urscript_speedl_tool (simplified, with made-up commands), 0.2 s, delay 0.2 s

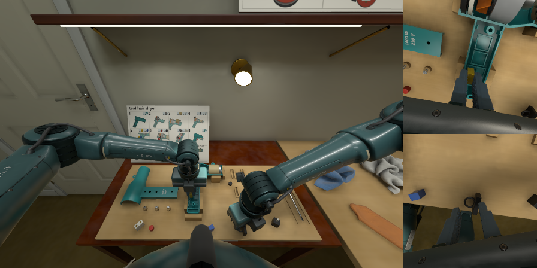R 133 494 165, 0 100 0, 93 0 37, 30. L -39 484 265, 0 100 0, 100 0 -1, 10. Base. Head 0 38. Camera 1290, 0 61 79, 100 0 0

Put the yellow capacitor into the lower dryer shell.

right: speedl(in_tool([0.000, 0.000, 0.000, 0.00, 0.00, 0.00]), a=5)
right: rq_move(186)
left: speedl(in_tool([0.000, 0.001, 0.013, 0.00, 0.00, 0.00]), a=5)
left: rq_move(255)
set_base([0.000, 0.000, 0.00])
set_head([0.00, 0.00])
